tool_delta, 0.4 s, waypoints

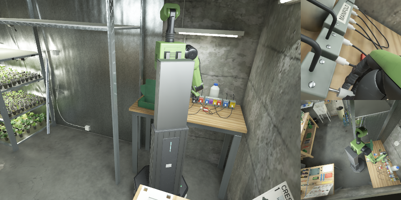R 495 762 1752, -8 99 8, 84 10 -53, 9, tips 15 33 124, 25 56 126, 6 57 125, -10 44 55. Base. Camera 1688, 2 40 92, 100 -4 0

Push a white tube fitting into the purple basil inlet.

R503499499500500500491t503531487i496485494m500488495r500500500 B501500500
